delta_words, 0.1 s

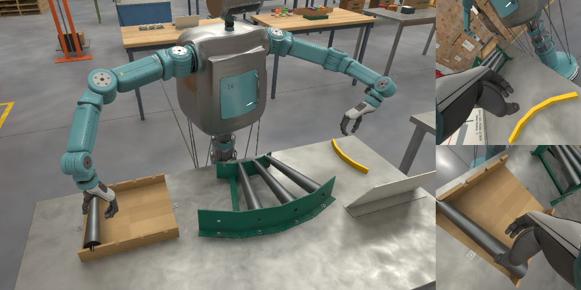R -426 755 703, -44 89 -14, 84 46 27, 54, tips 15 12 125, 21 81 126, 4 81 125. L 558 693 1097, 0 100 0, 96 0 29, 26, tips 15 -27 124, 21 -67 125, 4 -67 125. Base. Camera 837, -1 57 82, 100 2 0

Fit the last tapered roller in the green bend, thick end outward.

R down 3 tipaway 0 open 1t500500500i500500500m500500500 L right 0t500500500i500500499m500500500
